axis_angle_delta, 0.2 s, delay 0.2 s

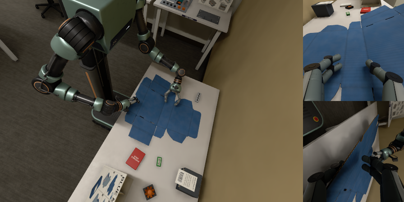R 299 -159 875, 39 68 -62, 31 53 79, 40, tips 0 -29 146, 12 28 146, -12 28 146. L 528 1 834, 10 -80 -60, -99 -3 -12, 58, tips 0 38 146, 12 -38 146, -12 -35 146. Base. Camera 476 -592 1753, -8 50 -86, 91 38 14

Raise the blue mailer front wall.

right position: -0.3 0.1 0.0; rotation: -0.44 -0.88 -0.15 0.1; gripper: 4.0; thumb: 0.0 0.0 0.0; index: 0.0 -0.1 0.0; middle: 0.0 -0.1 0.0
left position: -8.5 -1.0 1.7; rotation: -0.98 -0.19 0.10 9.7; gripper: 6.0; thumb: 0.0 0.1 -0.1; index: 0.0 0.0 0.0; middle: 0.0 -0.3 0.1
base: 0.0 0.0 0.0
